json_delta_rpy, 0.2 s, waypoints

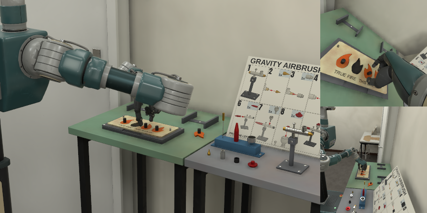R 480 -138 49, 5 0 -100, 100 -4 5, 23, tips 15 19 124, 15 70 126, 7 43 71, -10 40 66, -21 38 58. Base. Camera -880 -1312 683, 74 60 -31, 63 -78 0

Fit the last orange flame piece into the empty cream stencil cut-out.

{"arm": {"position": {"x": 12.7, "y": -19.2, "z": 22.9}, "rotation": {"roll": 0.1, "pitch": 0.1, "yaw": -11.6}, "grip": 0.20, "thumb": {"thumb_x": 0.0, "thumb_y": 4.6, "thumb_z": 0.0}, "index": {"index_x": -0.1, "index_y": 0.0, "index_z": -0.1}, "middle": {"middle_x": 0.0, "middle_y": 0.1, "middle_z": 1.4}, "ring": {"ring_x": -0.1, "ring_y": 0.2, "ring_z": -0.1}, "little": {"little_x": 0.2, "little_y": 0.0, "little_z": 0.4}}}
